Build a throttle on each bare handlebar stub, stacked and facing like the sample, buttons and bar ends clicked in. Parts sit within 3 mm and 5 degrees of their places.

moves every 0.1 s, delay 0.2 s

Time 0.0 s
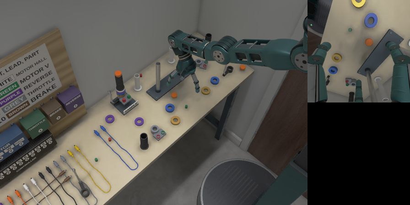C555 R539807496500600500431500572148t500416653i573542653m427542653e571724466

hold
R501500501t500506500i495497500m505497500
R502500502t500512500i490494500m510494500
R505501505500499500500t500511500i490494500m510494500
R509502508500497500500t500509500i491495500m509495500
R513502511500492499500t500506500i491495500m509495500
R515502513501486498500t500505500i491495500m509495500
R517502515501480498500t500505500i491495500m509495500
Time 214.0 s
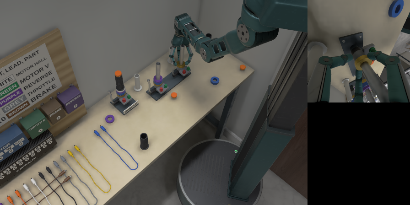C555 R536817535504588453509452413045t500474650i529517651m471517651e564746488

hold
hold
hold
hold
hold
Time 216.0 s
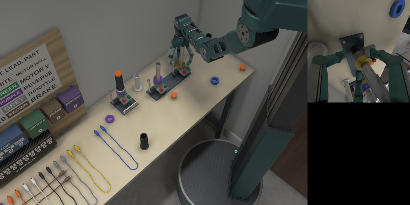C555 R536817536504588453509453412066t500459652i536521652m464521652e564746488

R508490513501501500500
R515492516504502499500
R522493518506503499500
R529497513508504499500
R534502505509505498500t500499500i501500500m499500500
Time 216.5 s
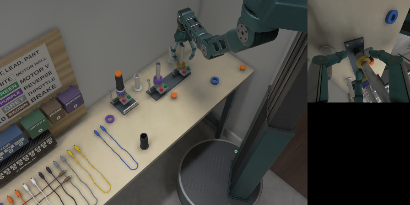C555 R540811543503590456507456410066t500459652i536521652m464521652e565745491

R538508494510506498500
R540512485511506499500
R540515477513506499500
R540516473513507499500
R538518470513508499500
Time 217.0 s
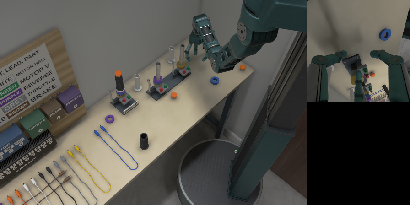C555 R560815542501596473497474404068t500458652i536521652m463521652e575754479

R536518470513507499500
R531516473511506499500
R526514477509505500500
R519512483506503500500
R514511487
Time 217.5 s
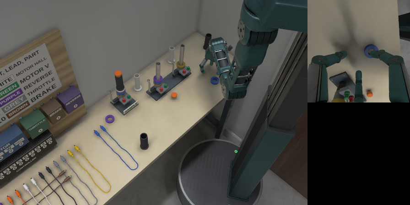C555 R579823527500600496484496401068t500458652i536521652m463521652e584762449

R508508493
R503505497
hold
R500500500
hold
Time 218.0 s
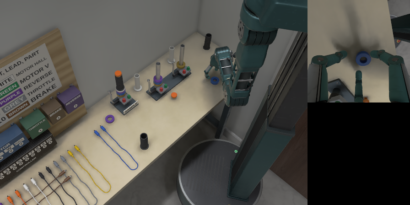C555 R584828523500600500482500402068t500458652i536521652m463521652e585762440

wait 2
R500501500
R500503500
R500506500
R500510500501500500500
R500512500
R500511500t500502500i498499500m502499500
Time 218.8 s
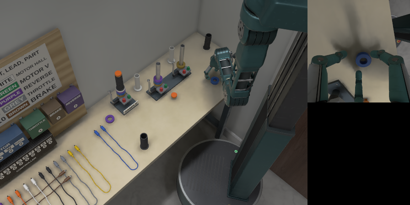C555 R584829523500600500482500402068t500458652i536521652m463521652e585762440

R500507501t500508500i493496500m507496500
R500504500t500511500i490494500m510494500
Rt500502499i496498499m504498499
Rt500500501i499500500m501500500
Rt500503500
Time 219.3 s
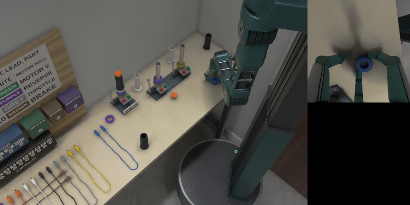C555 R584834523500600501482501402052t500466652i530517652m470517652e585762441

Rt500504500i495497499m504497499
Rt500507498i491495498m509495498
Rt500507497i488493496m512493496
Rt500506498
hold
Rt500501500m510494497
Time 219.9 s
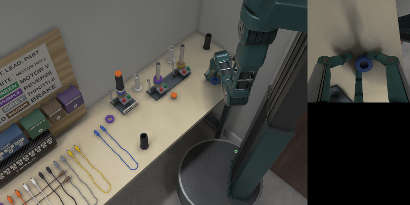C555 R584834523500600501482501402047t500472651i528516652m471517652e585762441

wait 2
R500498500
R500495500i490494497
R499489500
R497481501
R491472501
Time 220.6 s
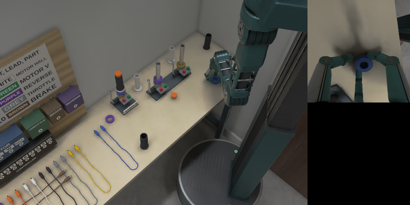C555 R584833523500600500482501402044t500475650i528516652m471517652e585762440

R485466501
R478461502499500500500
R472457503
R468456503499500499500
R467457503
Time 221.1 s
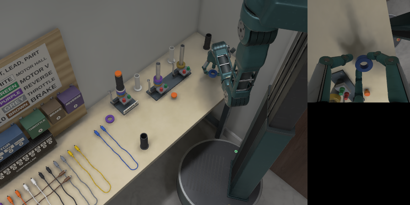C555 R578817523500600501482501402044t500475650i528516652m471517652e585762440

R466457504
R466456504
R466457504
R467458504
R469462504
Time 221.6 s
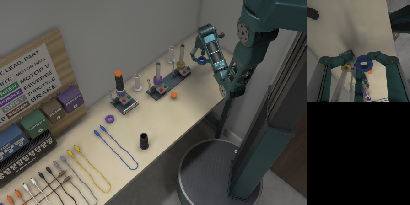C555 R560794525501600500482501402044t500475650i528516652m471517652e581762452

R472468505499500501500
R477478505
R482485505
R488492504
R494497502
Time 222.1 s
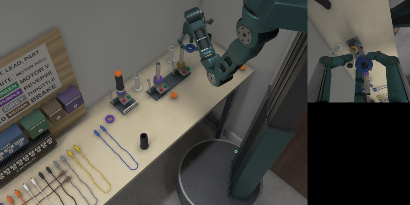C555 R545776527501600500482500402044t500475650i528516652m471517652e570758466

hold
R500499500
hold
hold
hold
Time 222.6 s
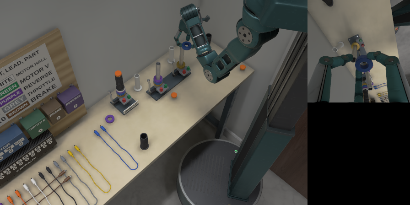C555 R541773528501600499482500402044t500475650i528516652m471517652e567756469

R499500502
R498501504
R495502509
R492503513500499501500
R491505514501499501500
R493508512
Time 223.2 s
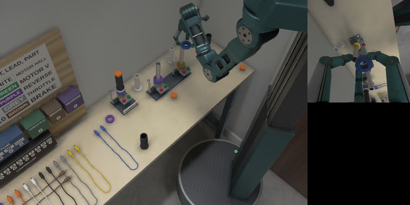C555 R540774530501600499482499402044t500475650i528516652m471517652e567756470

R495509507
R498509502
R500509500
R500510500
R500514500
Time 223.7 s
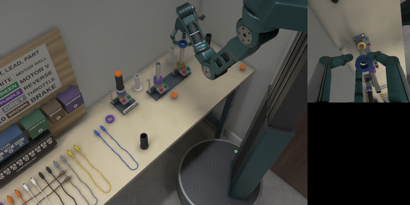C555 R537778535500600500483500402044t500475650i528516652m471517652e566755472

R500518500498500501500
R500519501494500501500
R500518502491500502500
R500518502487500502500
R500519502485500503500
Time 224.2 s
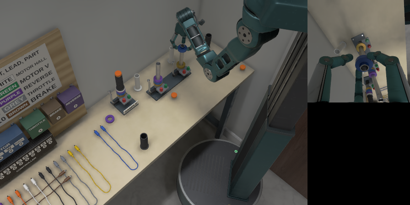C555 R537786535499600496483496402044t500475650i528516652m471517652e567756470

R500519503484500503500
R500519502484500503500
R500518501485500503500
R500519501487500503500
R500521501492500502500
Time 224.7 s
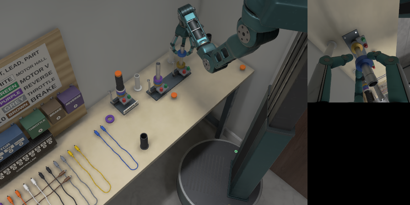C555 R537795535495596472484471406044t500475650i529516652m471516652e566752480

R500523500496500501500
R500524500
R500524500
R500520500
R500514500
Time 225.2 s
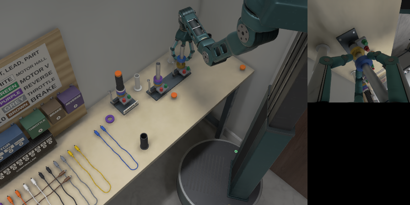C555 R537807535492589455485454412044t500475650i528516652m471517652e566749485

R500508500
R500505500
hold
hold
hold
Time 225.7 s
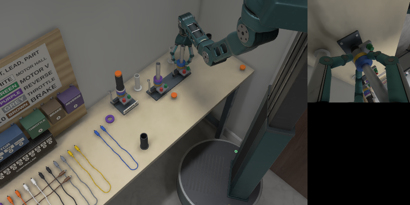C555 R537814535492589455485455412044t500475650i528516652m471517652e566749485

Rt500496501i494496498m506496498
Rt500489502i501501500m499501500
Rt500486503i506504501m494504501
Rt500489502i507504501m493504501
Rt500494501
hold
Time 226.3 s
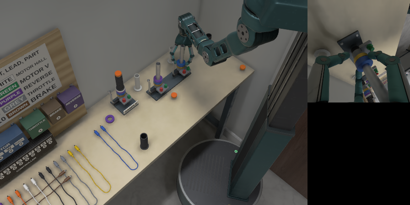C555 R537814535492589456485455412057t500463652i532518652m468518652e566749485

Ri501500500m499500500
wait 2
R500498501
R500496502
R501490505
R501483508
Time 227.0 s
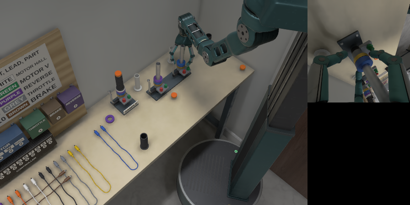C555 R537814535492589456485455412065t500460653i536521653m464521653e566749485

R499476513
R496470517
R489464520
R482461520501500500500
R475462513502501500500
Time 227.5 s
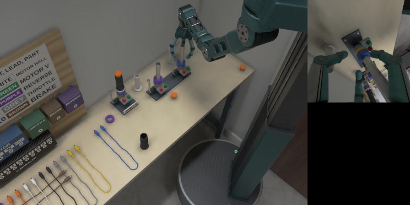C555 R537804541491589456485455412065t500460653i536521653m464521653e565746490

R471466504502501501500
R470471490
R470474479501500501500
R472480467502500501500
R473484460t500499500i501500500
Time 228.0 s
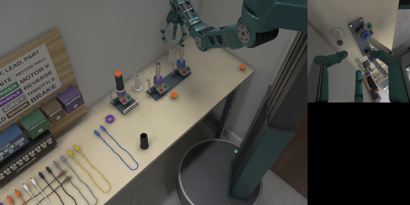C555 R524785545490590458485457411065t500460653i536521653m464521653e557738496

R475487455501499501500
R477490454502496502500
R478493454505489504500
R479494455508481505500
R480496455510477506500
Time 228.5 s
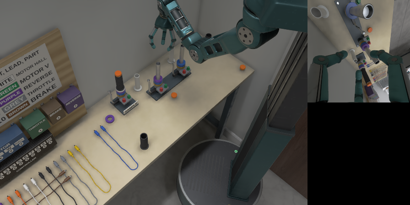C555 R509776524489592462488461409066t500459653i536521653m464521653e552744484

R481498456510475506500
R480500457509474505500
R479501457509474504500
R477503458508474504500
R476506459508473503500
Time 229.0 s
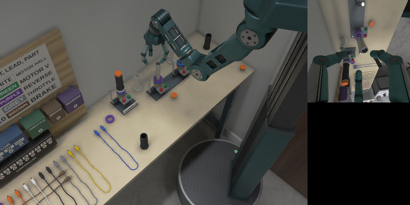C555 R498775501493597476530479407066t500459653i536521653m464521653e552752467

R476507459508473502500
R478506458508474502500
R483502457507474501500
R488497457507475500500
R493492460506478500500
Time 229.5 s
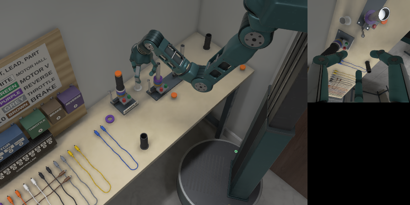C555 R486777478498599490572495431066t500459653i536521653m464521653e553755455

R498490464504483500500
R501490472502489499500
R503492480501495499500
R502494489500498500500
R501497495
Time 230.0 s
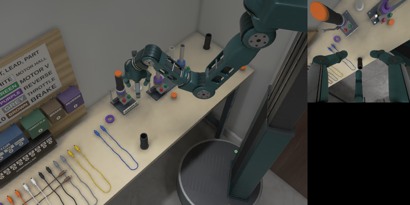C555 R483774458500600500592500461066t500459653i536521653m464521653e552755447

R500499498
R500499499500500500500
R500500500
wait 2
R500503500e500503500
R500508500e500509500
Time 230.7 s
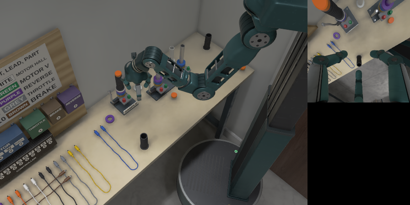C555 R484772455500600500593500463066t500459653i536521653m464521653e551755446

R500514500e500515500
R500520500e500519500
R500525500e502522500
R500527500e503523500
R500524500e502522500
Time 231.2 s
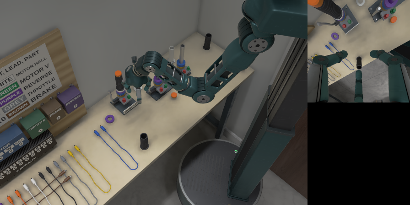C555 R484779455500600500593500463066t500459653i536521653m464521653e552761446

R500521500e500521500
R500520500e500521500
R500521500e500521500
R500521500e500521500
R500521500e500521500
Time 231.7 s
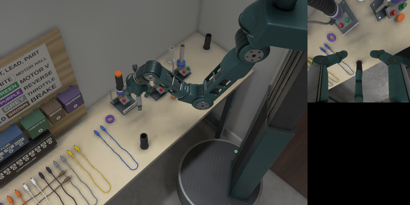C555 R484792455500600500593500463066t500459653i536521653m464521653e552773446

R500521500e500521500
R500520500e500521500
R500519500e499520500
R500519500e500520500
R500519500e500520500
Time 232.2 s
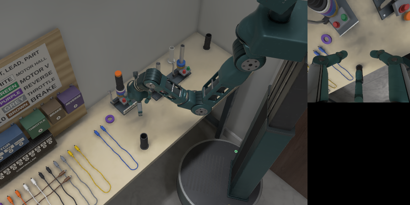C555 R484803455500600500593500463066t500459653i536521653m464521653e552784446

R500520500e500520500
R500520500e500520500
R500516500e498519500
R500510500e496515500
R500504500
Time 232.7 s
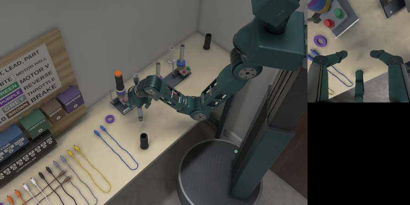C555 R484814455500600500593500463066t500459653i536521653m464521653e552795446

hold
hold
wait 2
R499500500
R496500500
R491499499
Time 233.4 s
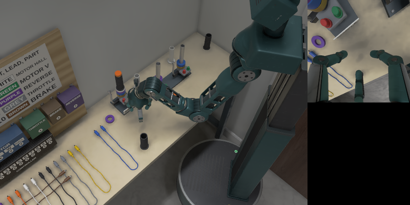C555 R484816455500600500593500463066t500459653i536521653m464521653e551799446

R485499497501500499500
R476499496502500499500
R468498495503500498500
R461497495504500497500
R456498495504500497500
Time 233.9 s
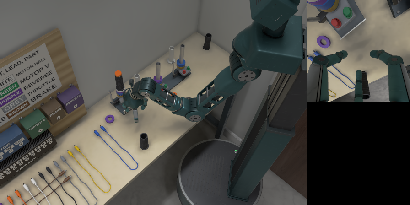C555 R477815454502600501593499463066t500459653i536521653m464521653e546796445

R455501499
R455505502
R460511508498500503500
R467517513496500505500
R476522515496501505500
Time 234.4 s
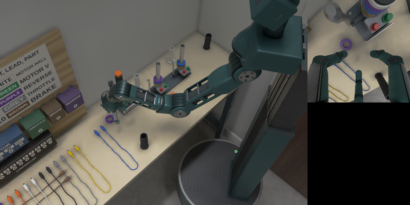C555 R454815453506600506593496463066t500459653i536521653m464521653e527783443

R483524514497501504500
R490523510498500503500
R495518506
R499512502
R500506501
